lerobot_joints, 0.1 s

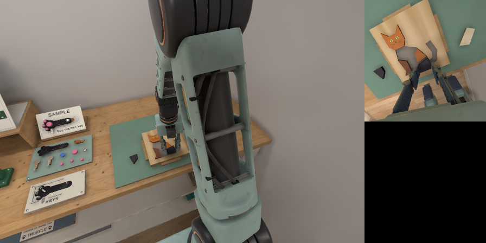R joints -6 21 -9 125 6 34 3, 415 -9 61, 0 0 -100, -17 -99 0, 37. Torso joints 395. Base. Camera -4 105 654, 66 -26 -71, -37 -93 0
{"j1.pos": -6.3, "j2.pos": 21.5, "j3.pos": -8.7, "j4.pos": 125.0, "j5.pos": 5.9, "j6.pos": 33.9, "j7.pos": 2.8, "grip.pos": 27, "t1.pos": 394.9, "forward.pos": 0.0, "left.pos": 0.0, "turn_left.pos": 0.0}

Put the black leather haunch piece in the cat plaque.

{"j1.pos": -6.2, "j2.pos": 21.6, "j3.pos": -8.6, "j4.pos": 124.9, "j5.pos": 5.9, "j6.pos": 33.8, "j7.pos": 2.5, "grip.pos": 24, "t1.pos": 394.9, "forward.pos": -0.2, "left.pos": 0.2, "turn_left.pos": 0.0}
